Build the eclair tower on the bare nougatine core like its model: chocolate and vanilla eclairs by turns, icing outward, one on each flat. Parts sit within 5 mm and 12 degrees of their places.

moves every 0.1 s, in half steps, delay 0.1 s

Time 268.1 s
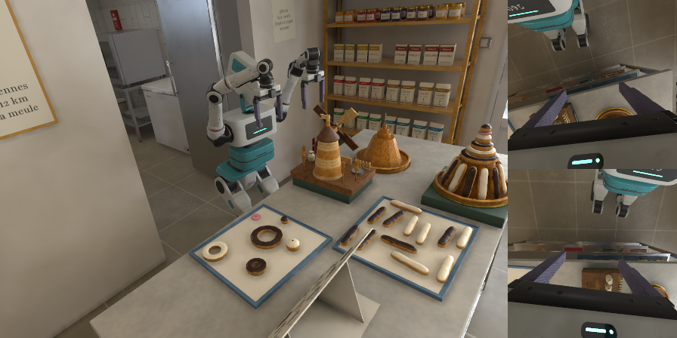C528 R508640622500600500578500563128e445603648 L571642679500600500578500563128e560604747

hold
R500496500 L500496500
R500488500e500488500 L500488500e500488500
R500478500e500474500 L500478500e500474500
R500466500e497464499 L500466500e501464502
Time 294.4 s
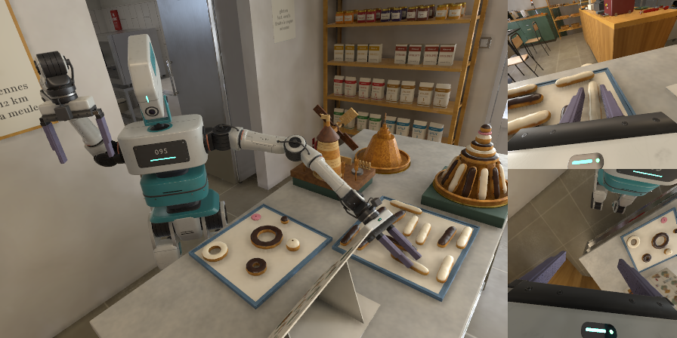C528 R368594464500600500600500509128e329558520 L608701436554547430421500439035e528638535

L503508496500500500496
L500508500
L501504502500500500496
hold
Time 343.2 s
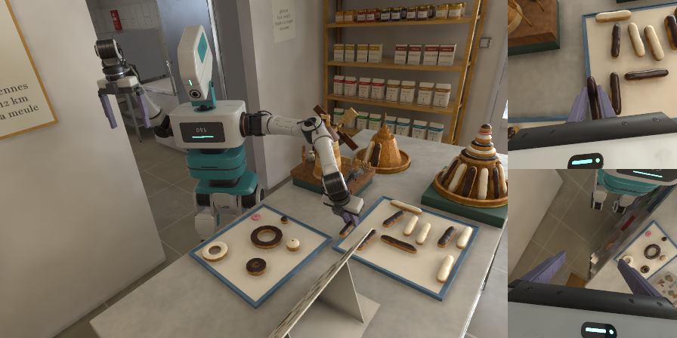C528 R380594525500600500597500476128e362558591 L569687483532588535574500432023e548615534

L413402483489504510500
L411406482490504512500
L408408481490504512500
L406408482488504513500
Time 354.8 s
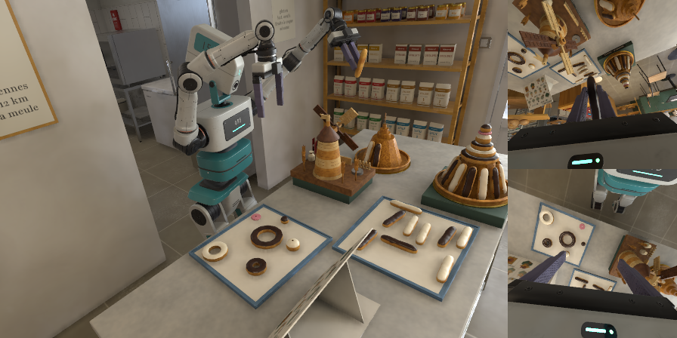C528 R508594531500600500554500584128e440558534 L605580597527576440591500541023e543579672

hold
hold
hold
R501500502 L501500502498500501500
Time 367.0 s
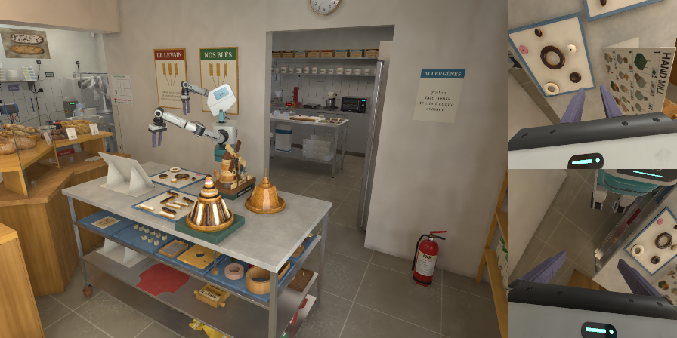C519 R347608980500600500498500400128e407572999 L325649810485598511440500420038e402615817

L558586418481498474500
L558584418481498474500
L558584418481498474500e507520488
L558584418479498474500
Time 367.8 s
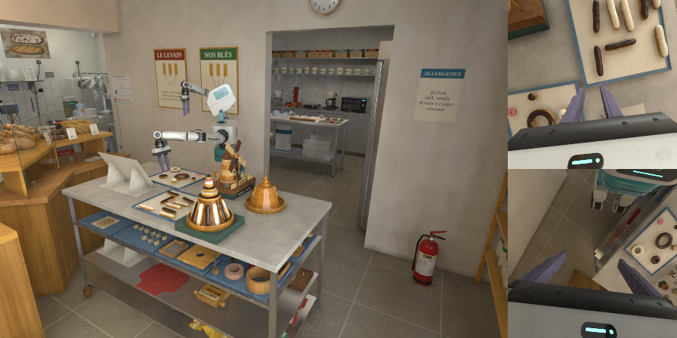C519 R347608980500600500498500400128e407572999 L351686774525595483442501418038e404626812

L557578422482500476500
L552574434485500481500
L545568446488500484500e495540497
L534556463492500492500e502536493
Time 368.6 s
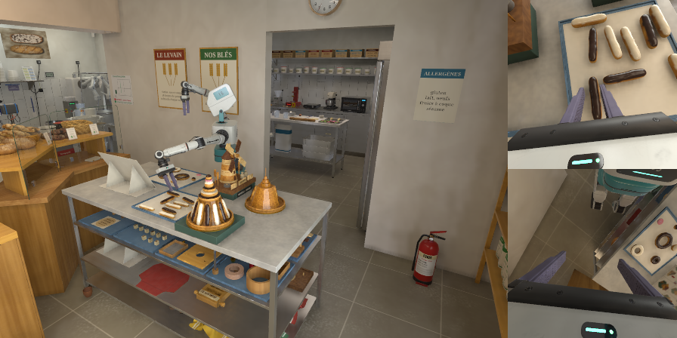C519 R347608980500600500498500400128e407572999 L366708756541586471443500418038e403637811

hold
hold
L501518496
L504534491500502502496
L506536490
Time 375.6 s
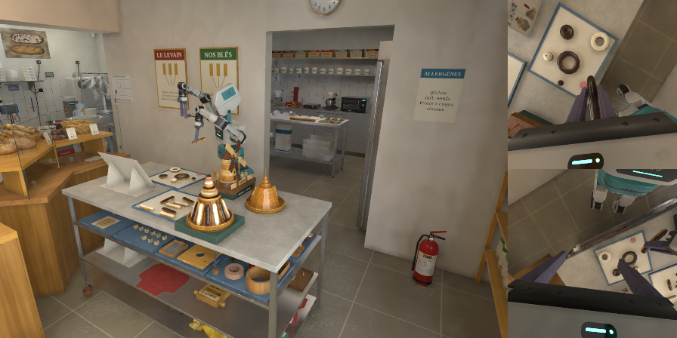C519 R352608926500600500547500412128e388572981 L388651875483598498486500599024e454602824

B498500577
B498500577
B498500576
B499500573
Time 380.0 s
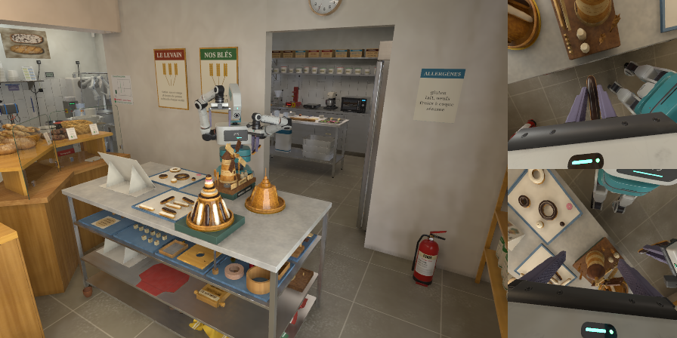C519 R441608827500600500599500516128e398572881 L509662839497600497428500570024e572614880

L539540464507564488500e491520481
L539540458505564486500
L540538451504564485500
L540538445503564485500e480500484
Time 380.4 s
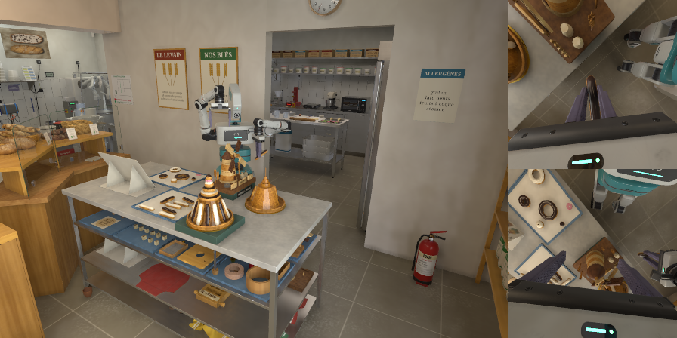C519 R441608828500600500599500516128e398572881 L517671830506600502469500595024e569619876

L539536439500564484500e478492487
L539532433498564482500
L535532424496564483500
L531530416493562481500
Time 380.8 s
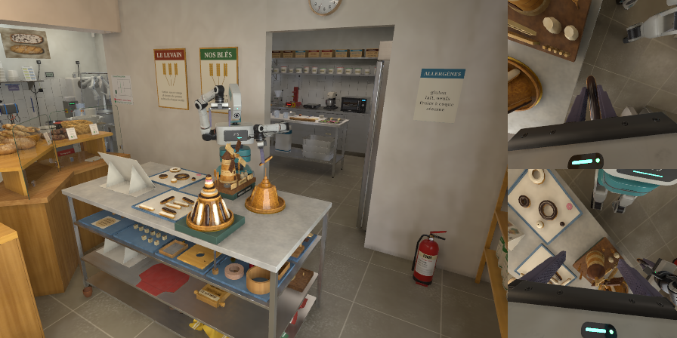C519 R441608828500600500599500516128e399572881 L526678816518598497516500599024e564619872

L526528410491562480500
L518526405489564480500
L511524399486564483500
L501520395484564483500
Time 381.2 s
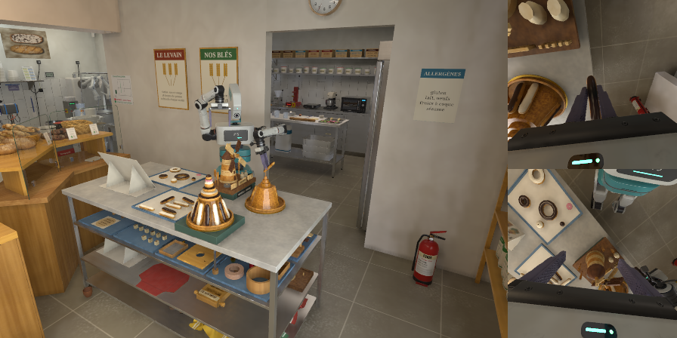C519 R441608827500600500599500516128e399572881 L531685797527594481559499581024e559623868

L493520393480564484500
L484520391478564487500
L476522391477564489500
L472526392475560492500
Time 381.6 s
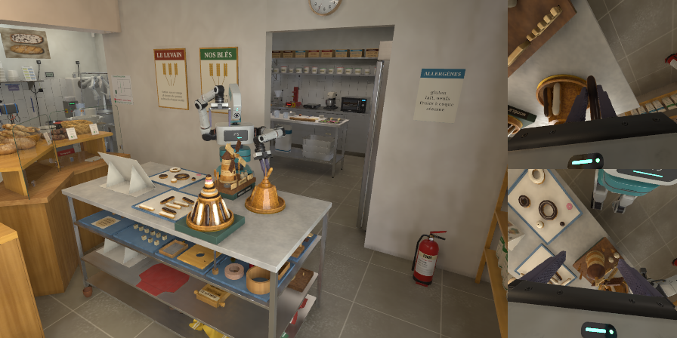C519 R441608827500600500599500516128e399572881 L529689773522587456590499544024e556629865

L472532400476552495500
L474536416481542498500
L481538439485528499500
L489536462492516500500
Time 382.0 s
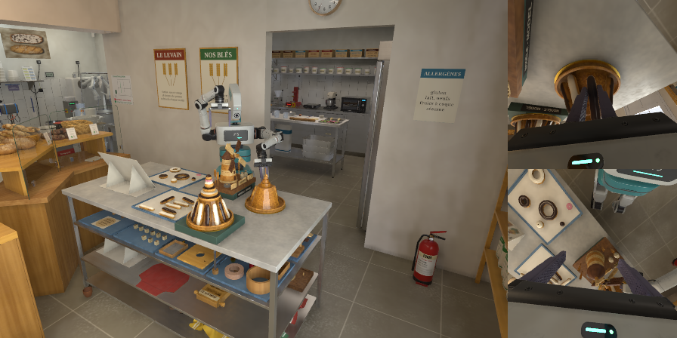C519 R441608827500600500599500516128e399572881 L524697754507579440599499510024e552638861

L493520481
L497506495
hold
hold
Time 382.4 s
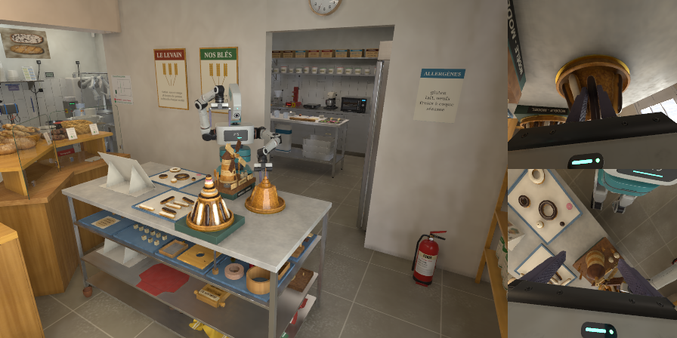C519 R441608827500600500599500516128e399572881 L523701750504578437600499506024e550640861

hold
L498516499499498506500
L495532497498496511500
L497536495
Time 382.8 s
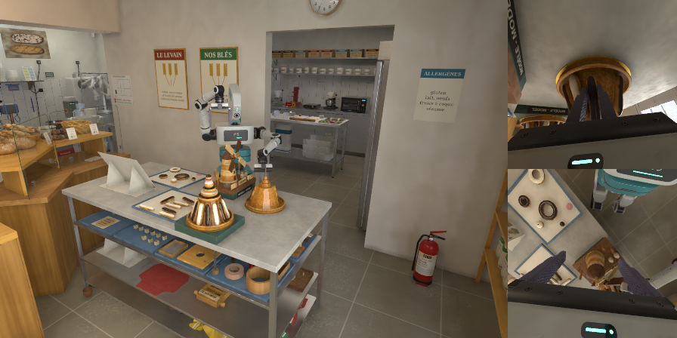C519 R441608827500600500599500516128e399572881 L522705750502578437600504507024e550643861

L499530494499500502500
L497520497
L498512499500500500510
L500506500500500500507
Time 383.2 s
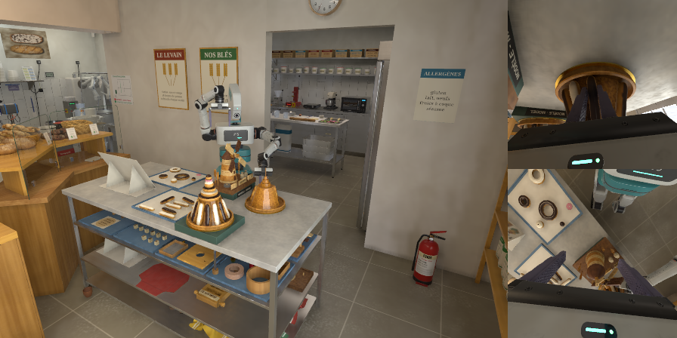C519 R441608827500600500599500516128e399572881 L522709749501577437600505508024e549645860

hold
hold
hold
hold
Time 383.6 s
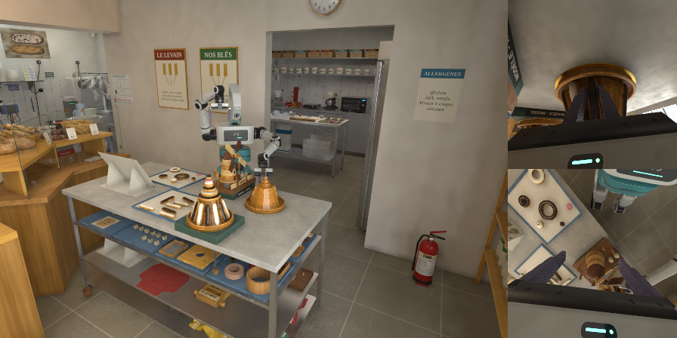C519 R441608827500600500599500516128e399572881 L522710749501577437600505507031e549646861

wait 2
R492512494502514500460 L500486508
R485526487506530501460e482512478 L501468520
R479538480510544500460e470524460 L504450534
R475546473512556499500e462532454 L512442542501500498500
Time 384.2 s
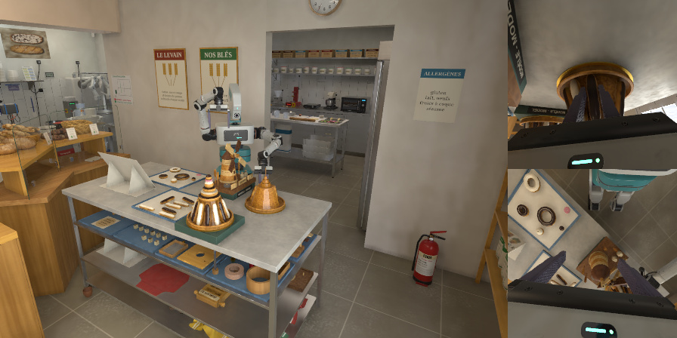C519 R439613825500600504600500496119e395575876 L522703753501577437600505507031e555641863

R470552470512564497460e458534455 L548450546501502494500
R470558468514568497460e454536462 L584462550500502492500
R471558466513570495460e453536468 L607474550501502496500
R471558464511570493460e451536475 L610478548
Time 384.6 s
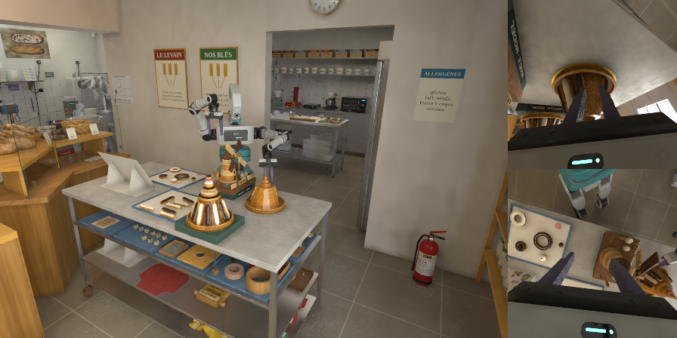C519 R432625818507599512585500448088e385582867 L538694764504577436600500506031e570635873

R470560462508572492460e446534482 L604480547
R472560459508572490466e445536486 L591476546502500500500
R471560458508572490500e442540489 L575480538
R471560456505570488500e436548491 L558486527
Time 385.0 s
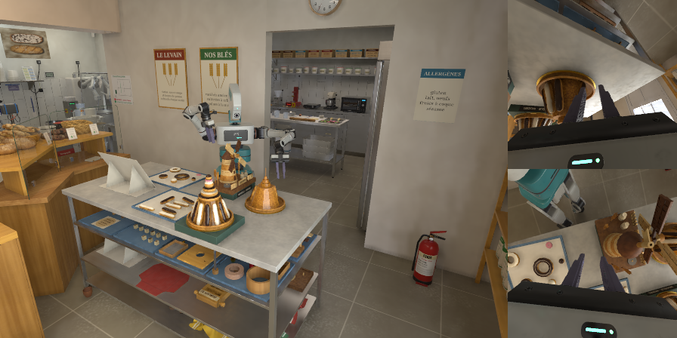C519 R426638809521597511546500411038e374591864 L558690773503577437600500506031e583634886

R470562454503570489500e433552496 L532494513
R468562452502572489500e436554499 L509498504
R467562448500572490500e442548506
R467562446499570488500e449544508 L500500500
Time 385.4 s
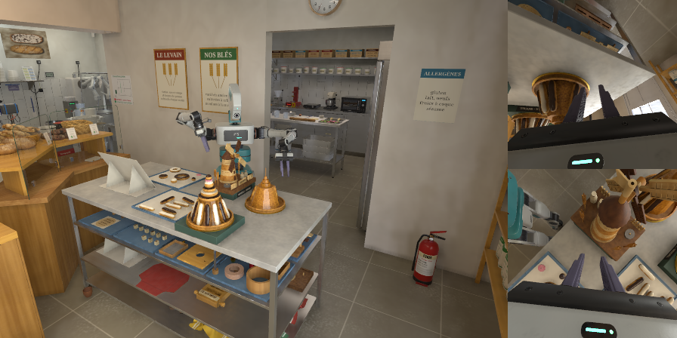C519 R419652799532595498494500400038e360602864 L562689775503578437600500506031e585634888

R466562442497570488500e455542509
R463562441495570489500e457544510
R460562438493568489500e463542509
R457560434493568489500e469542507
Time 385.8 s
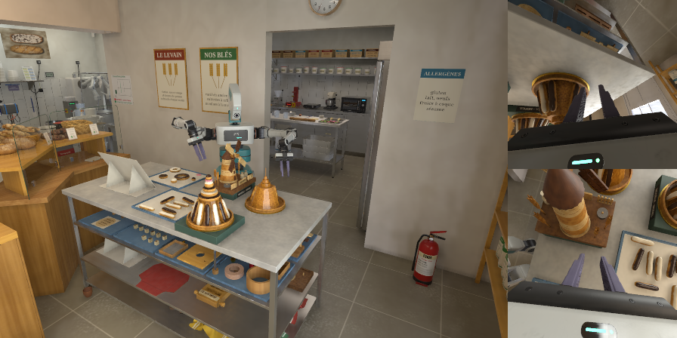C519 R411666786534592478445500416038e351611866 L562689775504578437600500506031e585634888

R453558433489568488500e473538507
R451556432487566489500e477536508
R446552431483562490500e483534504
R444546429481560490500e487534499
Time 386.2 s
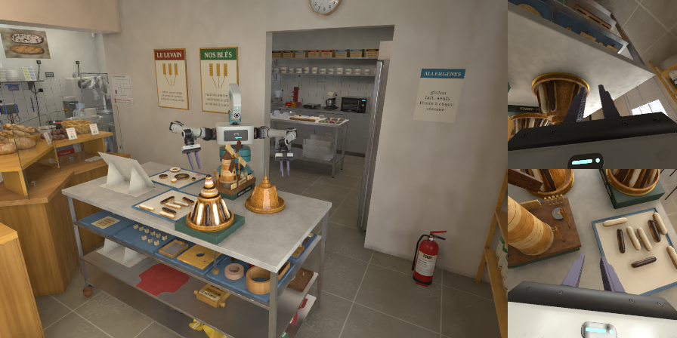C519 R400678771525586455412500452038e346619867 L562689775504578437600500506031e585634888

R440542432480556493500e491532496
R439540434476554495500e498524492
R439538434475552498500e505524486
R439536436475550498500e511526479
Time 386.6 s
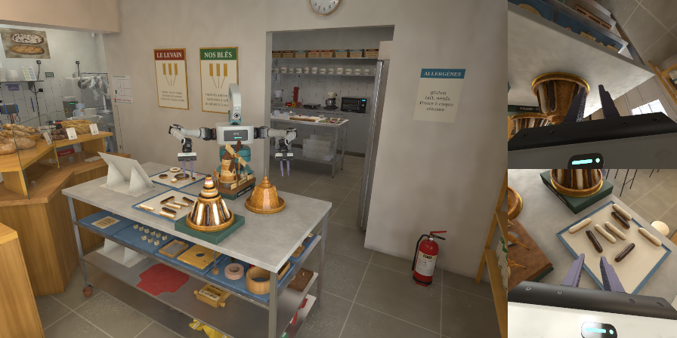C519 R387687756506576435400500491038e346625865 L562689775504578437600500506031e585634888

R437534437475548500500
R434534438474548504500
R429538435473550507500
R426540433471548509500
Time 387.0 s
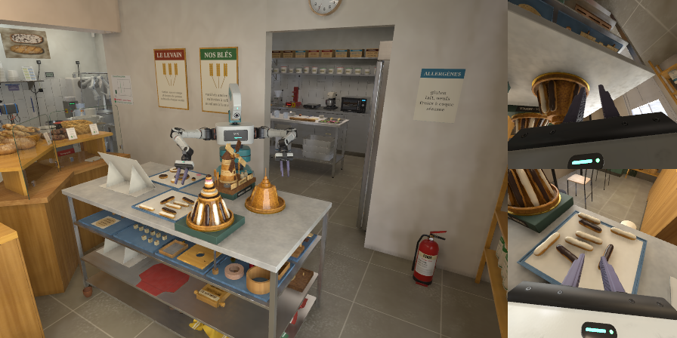C519 R372695743479562425404500527038e352631857 L562689775504578437600500506031e585634888

R430542439474544510500
R439542445480536511500
R455540457485526508500
R471534472491514506500
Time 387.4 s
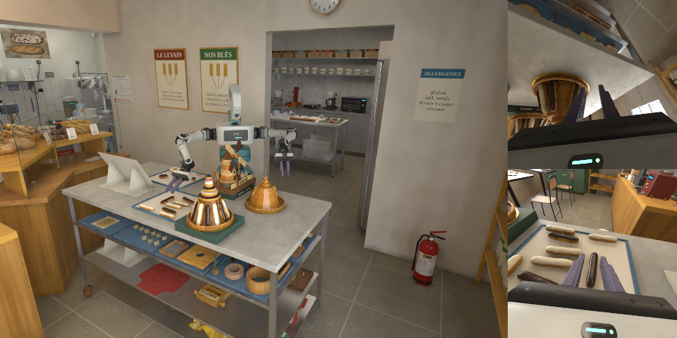C519 R360705731456549425414500551038e365642846 L562689775504578437600500506031e585634888

R486518485497506503500
R497504495
hold
hold
hold
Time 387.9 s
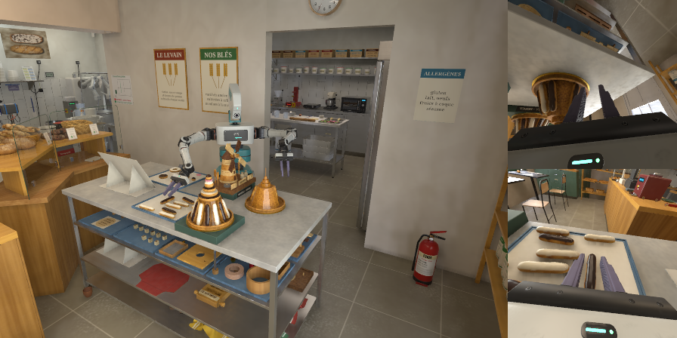C519 R358707729453547425415500553038e368645845 L562689775504578437600500506031e585634888

R495516495500498500500
R492532492500496500496e509518496
R492536492e513518495
R495530495e513516495
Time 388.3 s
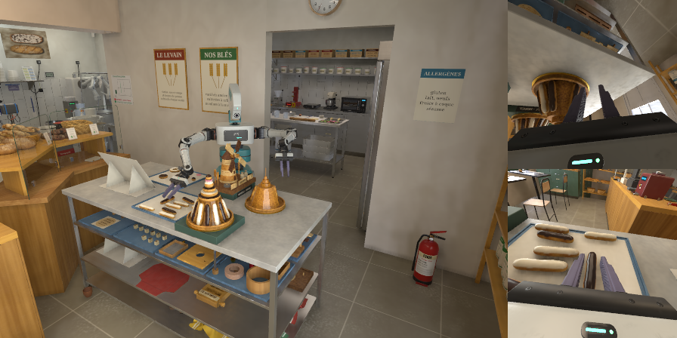C519 R357712728455547424414500552038e370648844 L562689775504578437600500506031e585634888

R497520497
R500512498
R500506500500500500496
R500502500
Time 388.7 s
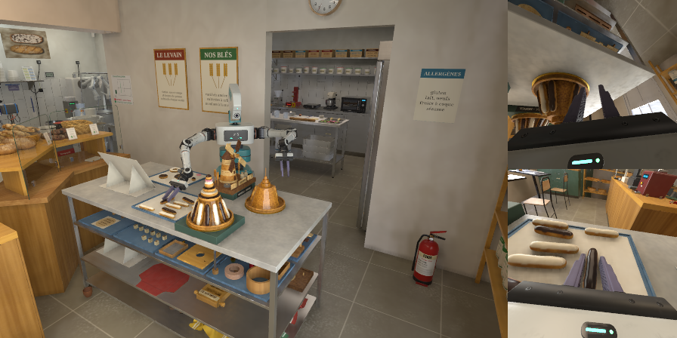C519 R356715727455547424414500552030e371650844 L562689775504578437600500506031e585634888

R500500500500500500496
hold
R500500500500500500496
hold
R500498500500500500496
R500482500
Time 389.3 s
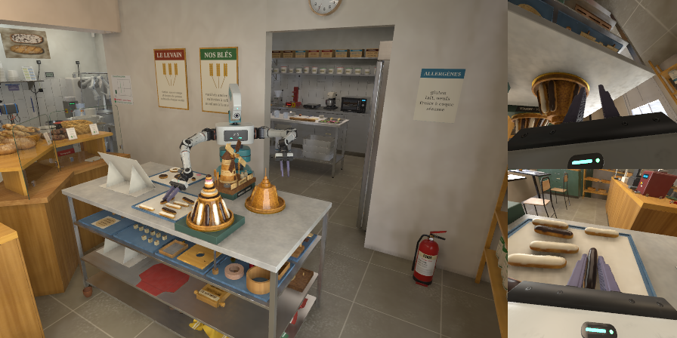C519 R356716727455547424414500552026e371650844 L562689775504578437600500506031e585634888

R500464502500500500496
R510450514502500500500
R524446529504502499500
R545454557509502496496
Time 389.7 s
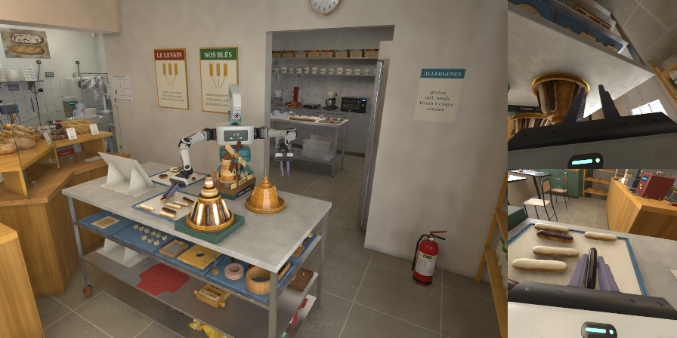C519 R358707729455548425414500552025e366643846 L562689775504578437600500506031e585634888

R563466583513502493500e462448523
R573476598514504490500
R576484603516504490500
R578490603518504489500
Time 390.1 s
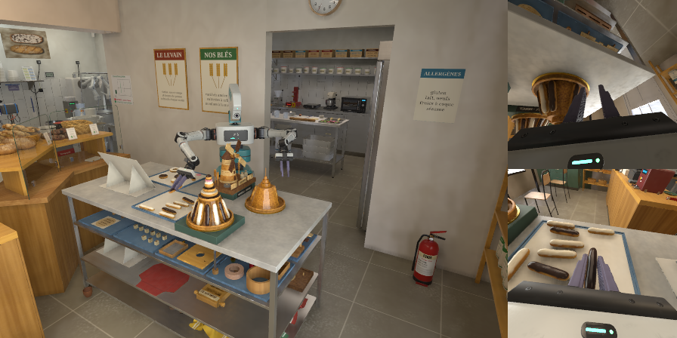C519 R372700747457557430415500553024e358634851 L562689775504578437600500506031e585634888

R581490604518504489500
R581492604518502489500e501474504
R581494604518502489500
R581496604518502489500
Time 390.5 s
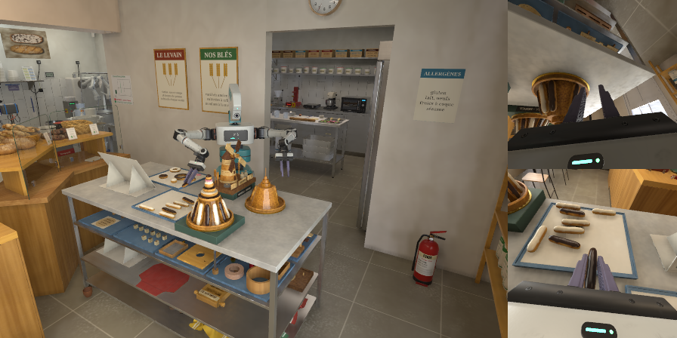C519 R389698770461568438416501554024e357629853 L562689775504578437600500506031e585634888

R583496605520502489500
R583496605520502489500
R583496605520502489500e529480485
R584496603521500487500e535480483
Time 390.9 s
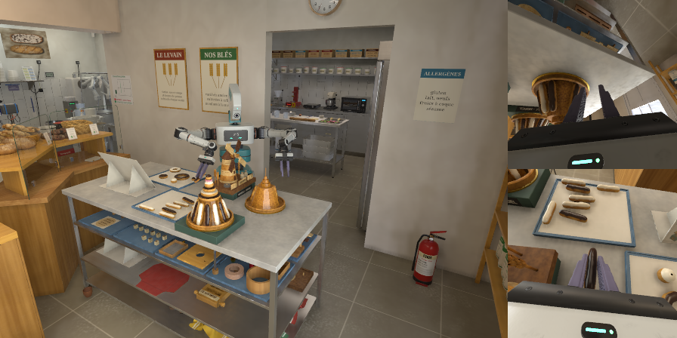C519 R407697792466578448417500555024e362626851 L562689775504578437600500506031e585634888

R587496605521500487500e537486481
R587498605521498487500e538490480
R587498605521496487500e547488481
R588496602521496487500e555490479
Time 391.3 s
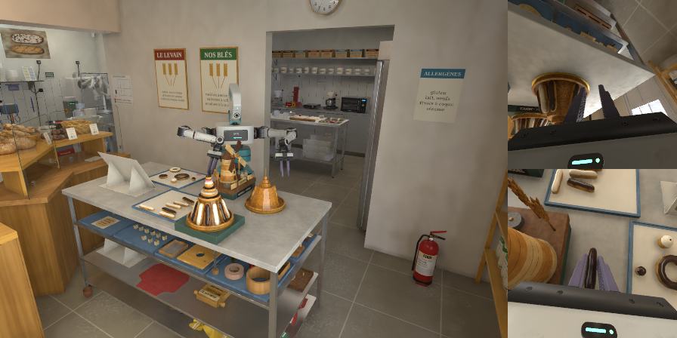C519 R425695814475588460416501554024e370623847 L562689775504578437600500506031e585634888

R590496602522496489500e562490477
R592496601520498489500e571490477
R590494602518498489500e577490479
R590492602516500490500e586490483
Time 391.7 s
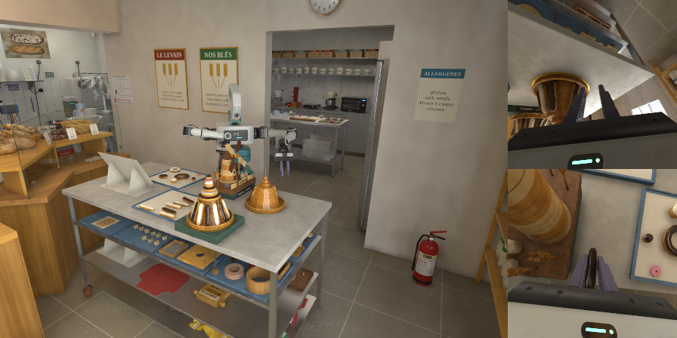C519 R445694836483594472414500552024e385620842 L562689775504578437600500506031e585634888

R590490600515500492500
R585490595515500492500
R576490585513500493500
R562492571511500493500
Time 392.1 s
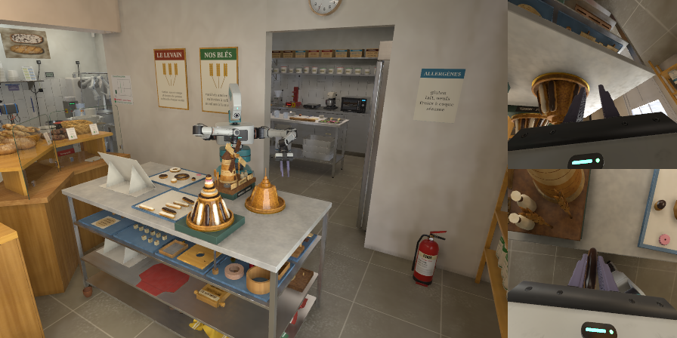C519 R463692856488597481414500552024e404618840 L562689775504578437600500506031e585634888

R548494554507500494500
R525498529
R508500508
hold
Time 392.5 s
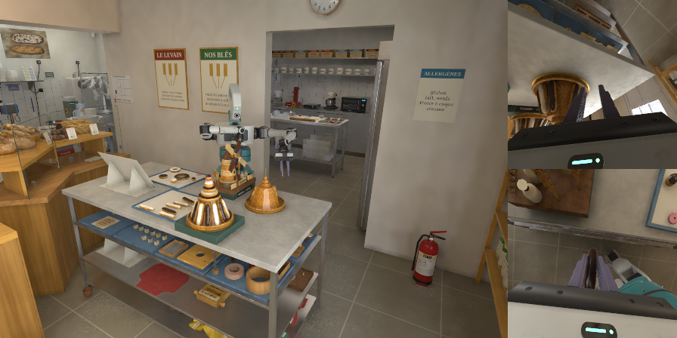C519 R471691866491598484414500551024e411617841 L562689775504578437600500506031e585634888

R500500500
hold
hold
R502498500
hold
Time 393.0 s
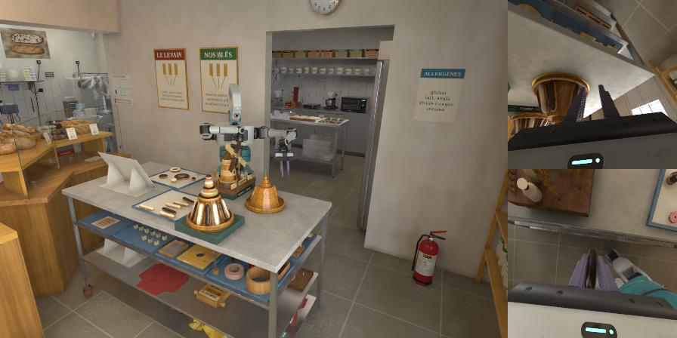C519 R471691866491598485414500551024e411617841 L562689775504578437600500506031e585634888

hold
hold
B500500502
B500500509
B500500519
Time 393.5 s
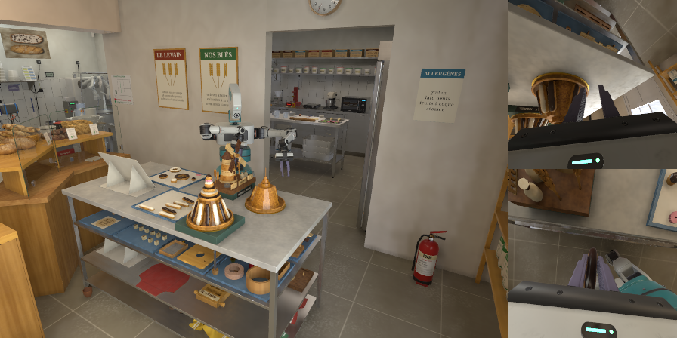C519 R472691866491598485414500551024e412617840 L564689776504578437600500507031e585634889

L502500501 B500500530
B501500540
L502500501 B501500549
B501500557
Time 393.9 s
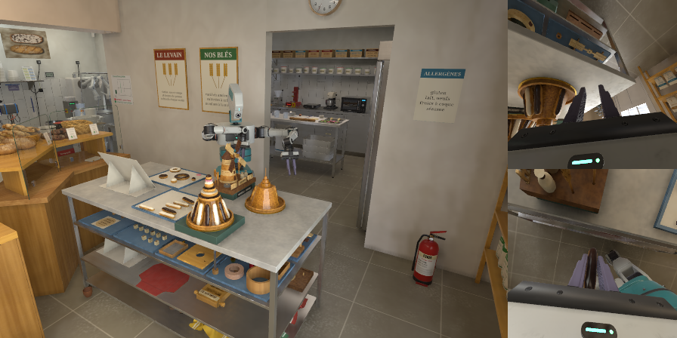C519 R480691867493598484408500540024e424617835 L582689789512578438598500519031e590634904

L502500501 B501500563
B501500569
B501500574
B501500577
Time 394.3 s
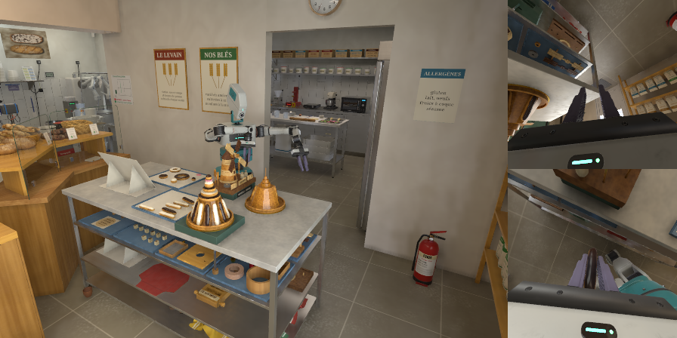C519 R494691872496598483402500521024e445617829 L610689817524578442592500539031e594634931

L500500502 B501500579
B501500579
B501500578
B501500576
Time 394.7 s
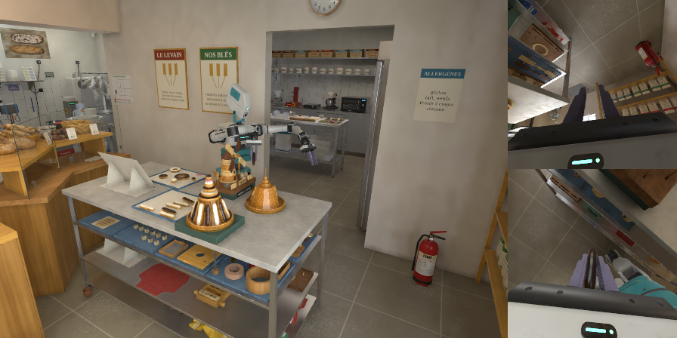C519 R508691882501598482400500497024e472617828 L635689856537578449580500559031e591634963

B501500573
B501500568
L500500498 B501500561
R500500500 B501500553
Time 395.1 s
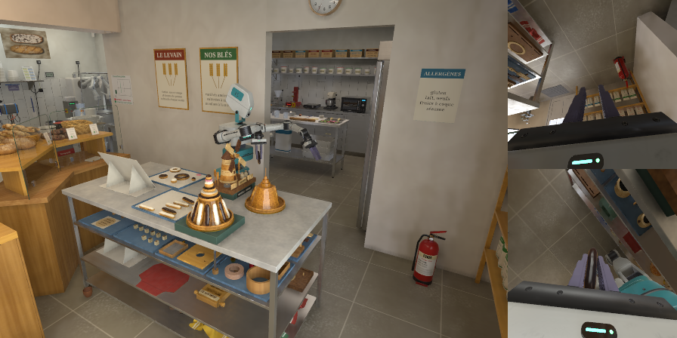C519 R519691892504598483403500476024e494617832 L647689893547578458566500575031e583634989

B500500545
L500500498 B500500537
B500500527
L500500498 B501500517
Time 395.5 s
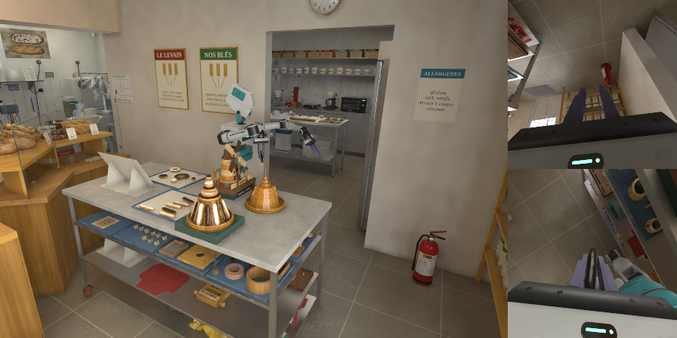C519 R523691899506598483406500465024e506617837 L651689915552578464557500582031e576634999

R500500498 L499500496
L499500496 B508500501
B520500499
B535500500
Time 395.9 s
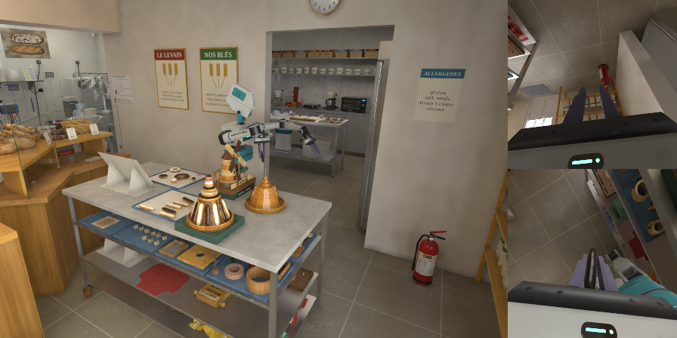C519 R527690898507598483407501464024e510617835 L654688915552577464556500583031e579634999

B547501500
B556501500
R502500500500500502500 L502502500 B559500500
B559499501
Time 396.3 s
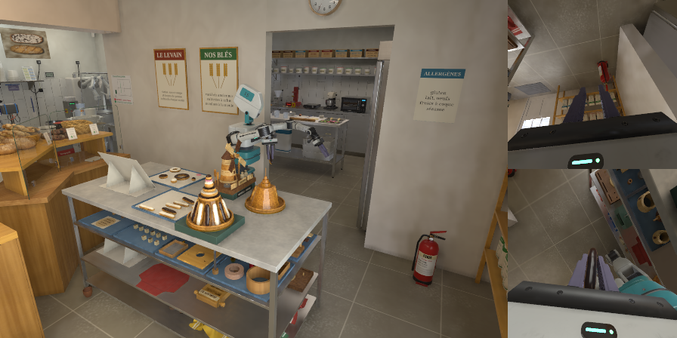C519 R548691887506598484407500464024e530617824 L675689904552578464556500583031e599634991

B555500501
R498500500 B547500500
B535500500
B522500500
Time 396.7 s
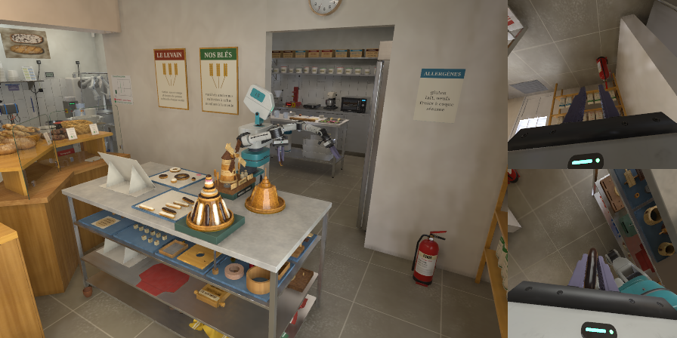C519 R566691877506599484407499464024e549618814 L694689894552578465556500583031e617634981

B509500499
B509500492
B522500481
L503502495 B539499469
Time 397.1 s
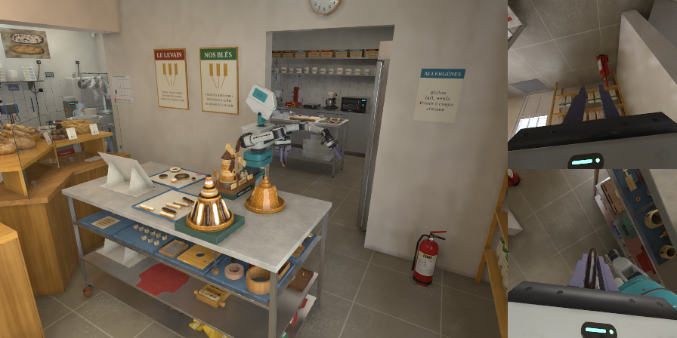C519 R570690873506598483406500466024e552617810 L697688886552577463558500581031e625634975

B550498460
R503502495 B556498455
L498498499 B555498456
B549498461
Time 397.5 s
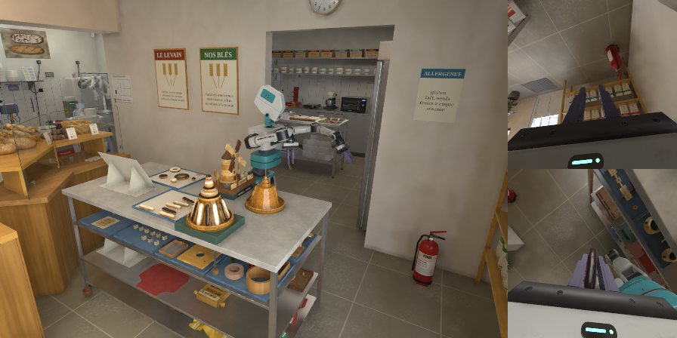C519 R584691852503598483402500478024e558618793 L713689849546578457568500573031e651634947

B539499469
B525499480
L499496504 B509500492
L498496507
